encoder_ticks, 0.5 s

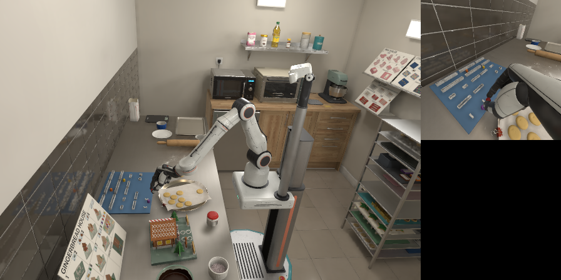R joints -21 20 118 -89 47 153, 682 88 104, 51 16 -84, 32 -95 1, 2, tips 21 49 176, 23 81 178, 9 64 90, -14 61 80, -31 59 73. Torso joints 581. Base. Camera 558 1387 1100, -12 -88 -46, -99 11 6
1808,2274,3391,1037,2580,3785,2,21,49,176,23,81,178,9,64,90,-14,61,80,-31,59,73,581,0,0,2048

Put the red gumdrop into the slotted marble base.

1659,2179,3503,1054,2618,3803,0,22,57,174,23,75,176,9,64,89,-14,61,80,-31,59,73,581,0,0,2048
